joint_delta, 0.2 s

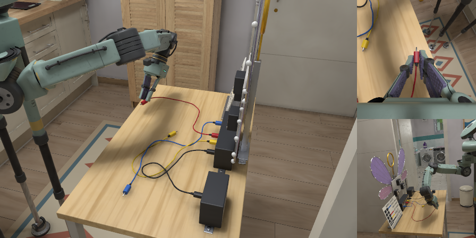R joints -38 107 -113 74 127 -107 23, 405 443 78, -8 -58 -81, -99 14 0, 13. Torso joints 617. Base. Camera 1003 -451 675, -37 74 -55, 89 45 1

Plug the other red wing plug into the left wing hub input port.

R498522510500448459382487
